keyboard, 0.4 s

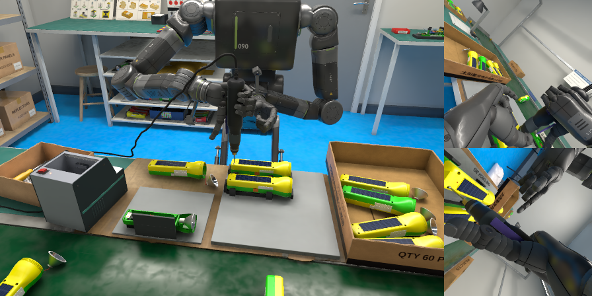R 70 336 754, 44 5 -90, 89 10 44, 20, tips 120 -2 27, 20 36 83, 5 31 82, -14 37 82, -27 34 82. L 94 407 872, -57 5 -82, -82 0 57, 54, tips 15 1 124, 15 -94 125, 6 -43 74, -10 -40 66, -21 -39 59. Camera 1322, 0 50 87, 100 -1 0

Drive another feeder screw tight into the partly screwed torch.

R> f2 x1 L> x1
